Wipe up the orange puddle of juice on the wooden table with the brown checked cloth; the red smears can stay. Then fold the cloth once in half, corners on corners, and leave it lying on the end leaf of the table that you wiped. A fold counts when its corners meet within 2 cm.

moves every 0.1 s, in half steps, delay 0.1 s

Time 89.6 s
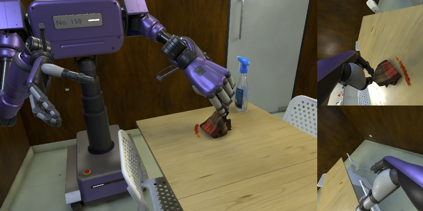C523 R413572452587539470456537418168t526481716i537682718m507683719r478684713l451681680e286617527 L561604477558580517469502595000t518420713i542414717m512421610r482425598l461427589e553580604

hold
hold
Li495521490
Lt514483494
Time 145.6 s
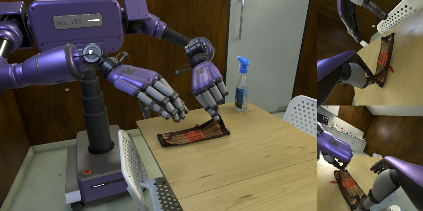C523 R496594455542591498570466438168t526481716i537682718m507683719r478684713l451681680e319556485 L554612479544586473531514594000t525429719i528406721m511422610r483425598l461427589e568575645

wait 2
R497498505
hold
R499498504
hold
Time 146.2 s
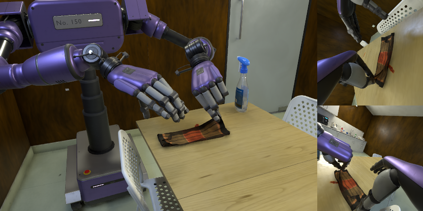C523 R496594455542591497570466438168t526481716i537682718m507683719r478684713l451681680e319556485 L554612479544586473531514594000t525429719i528406721m511422610r483425598l461427589e568575645

hold
hold
Ri499500500m500493500r500499500
Ri496500500m500459494r500473502l501492504
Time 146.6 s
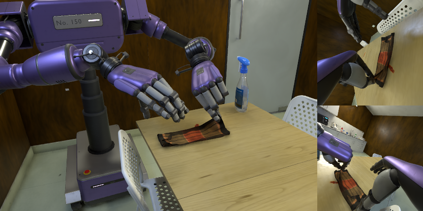C523 R496594455542591497570466438168t526481716i537682718m507682719r478684713l451681680e319556485 L554612479544586473531514594000t525429719i528406721m511422610r483425598l461427589e568575645

Ri492500499m501412463r501425485l503453510
Ri491500499m503411430r503394436l511400484
Rm504445426r504420408l511399435
Rm503480456r502467425l507443418
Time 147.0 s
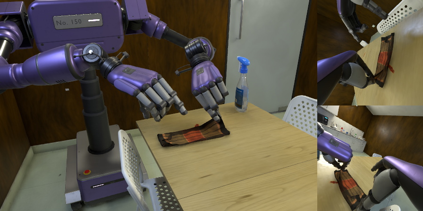C523 R496594455542591498570466437127t526481716i528682717m509586664r480583672l459599679e319556485 L554612479544586473531514594000t525429719i528406721m511422610r483425598l461427589e568575645

Rm501495486r501497466l502488448
R499498502500500500500m500498491r501501492l501503480
Rr501501497l501502494
Rl501501495
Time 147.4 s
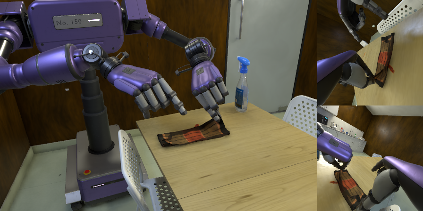C523 R496594455542591497570466437122t526481716i526682717m511577633r483570617l463567608e319556485 L554612479544586473531514594000t525429719i528406721m511422610r483425598l461427589e568575645

hold
hold
hold
hold
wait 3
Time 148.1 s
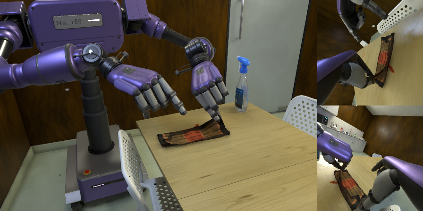C523 R496594455542591497570466437122t526481716i526682717m511577630r483570616l463568604e319556485 L554612479544586473531514594000t525429719i528406721m511422610r483425598l461427589e568575645

hold
hold
hold
hold
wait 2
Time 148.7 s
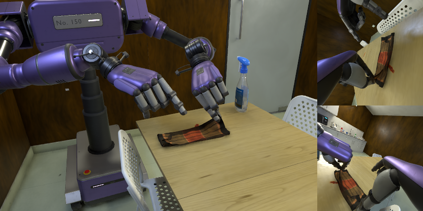C523 R496594455542591497570466437122t526481716i526682717m511577630r483570616l463568604e319556485 L554612479544586473531514594000t525429719i528406721m511422610r483425598l461427589e568575645

hold
hold
hold
hold
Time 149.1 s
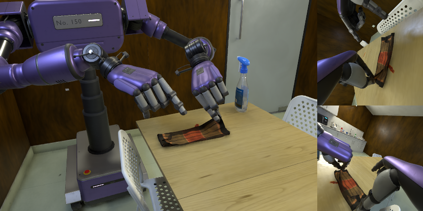C523 R496594455542591497570466437122t526481716i526682717m511577630r483570616l463568604e319556485 L554612479544586473531514594000t525429719i528406721m511422610r483425598l461427589e568575645

hold
hold
hold
hold
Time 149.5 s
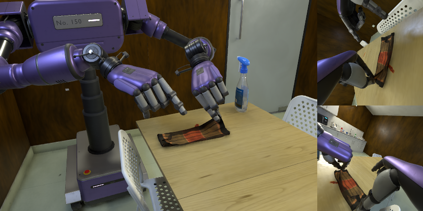C523 R496594455542591497570466437122t526481716i526682717m511577630r483570616l463568604e319556485 L554612479544586473531514594000t525429719i528406721m511422610r483425598l461427589e568575645

hold
hold
hold
hold
hold
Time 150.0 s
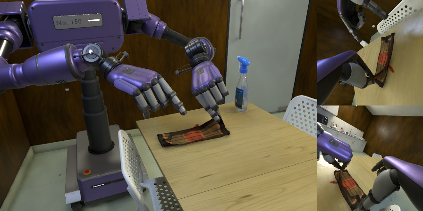C523 R496594455542591497570466437122t526481716i526682717m511577630r483570616l463568604e319556485 L554612479544586473531514594000t525429719i528406721m511422610r483425598l461427589e568575645

hold
hold
hold
hold
hold
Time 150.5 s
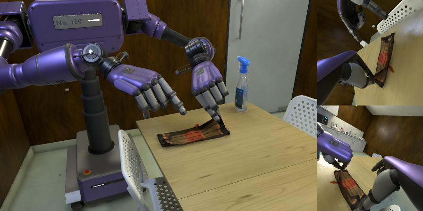C523 R496594455542591497570466437122t526481716i526682717m511577630r483570616l463568604e319556485 L554612479544586473531514594000t525429719i528406721m511422610r483425598l461427589e568575645

hold
hold
hold
hold
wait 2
